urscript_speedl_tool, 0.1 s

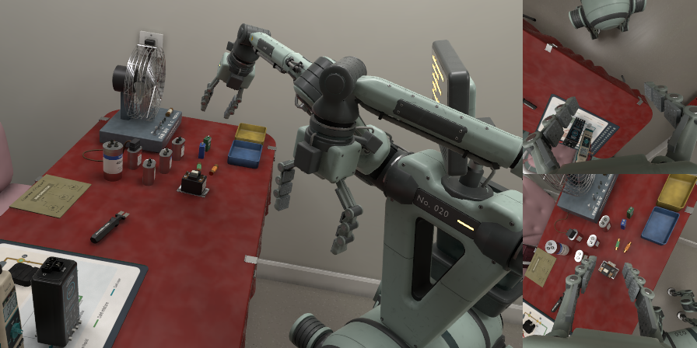R -48 488 1219, -29 89 35, 96 26 13, 53. L 135 430 625, 0 100 0, 63 0 -77, 116. Camera 734, 7 48 87, 99 -14 0

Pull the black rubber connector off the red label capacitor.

speedl(in_tool([0.027, -0.124, 0.172, 0.62, 0.38, -1.34]), a=5) # right
rq_move(139) # right
speedl(in_tool([0.000, 0.000, 0.000, 0.00, 0.00, 0.00]), a=5) # left
rq_move(0) # left
